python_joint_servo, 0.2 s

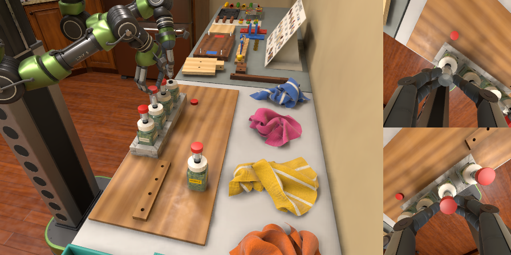R joints -34 -2 115 16 -77 156, 405 38 204, -1 -1 -100, -50 -86 1, 24, tips 0 -20 145, 12 21 146, -12 21 146. L joints 9 -11 123 35 -95 119, 404 216 195, -2 3 -100, 50 -87 -4, 17, tips 0 17 145, 12 -18 146, -12 -16 147. Torso joints 825. Base. Camera 740 -679 650, -21 75 -63, 97 25 -3
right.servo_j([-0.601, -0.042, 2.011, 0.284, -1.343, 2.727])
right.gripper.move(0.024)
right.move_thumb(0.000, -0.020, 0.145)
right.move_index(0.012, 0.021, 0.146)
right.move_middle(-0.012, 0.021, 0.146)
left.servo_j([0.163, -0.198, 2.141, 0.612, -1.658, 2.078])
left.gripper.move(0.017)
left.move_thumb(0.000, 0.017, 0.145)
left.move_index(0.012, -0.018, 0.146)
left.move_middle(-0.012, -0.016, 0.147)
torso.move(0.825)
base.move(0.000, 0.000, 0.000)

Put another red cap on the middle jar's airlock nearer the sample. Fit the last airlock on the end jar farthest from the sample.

right.servo_j([-0.600, -0.042, 2.000, 0.285, -1.333, 2.724])
right.gripper.move(0.010)
right.move_thumb(0.000, -0.001, 0.137)
right.move_index(0.012, 0.004, 0.140)
right.move_middle(-0.012, 0.002, 0.139)
left.servo_j([0.158, -0.205, 2.135, 0.611, -1.639, 2.070])
left.gripper.move(0.002)
left.move_thumb(0.000, -0.002, 0.137)
left.move_index(0.012, 0.000, 0.139)
left.move_middle(-0.012, 0.002, 0.139)
